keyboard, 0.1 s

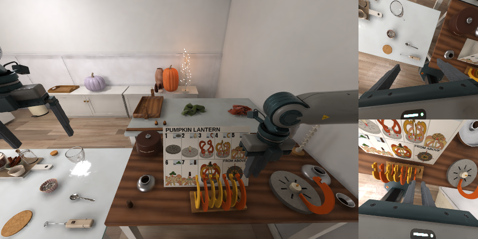R 256 412 266, 2 100 0, 100 -2 4, 19. L -443 285 311, 0 100 0, 91 0 41, 128. Base. Camera 636, 0 56 83, 100 0 0

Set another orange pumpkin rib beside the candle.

R> a1 f7
